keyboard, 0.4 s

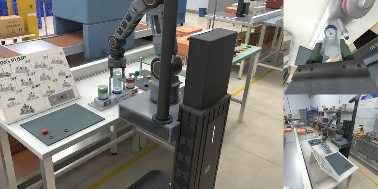R -112 592 1499, -1 100 0, 100 1 4, 50. Base. Camera 730, 2 43 90, 100 -4 0

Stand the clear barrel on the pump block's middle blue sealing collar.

> d1 f10 s1 x4
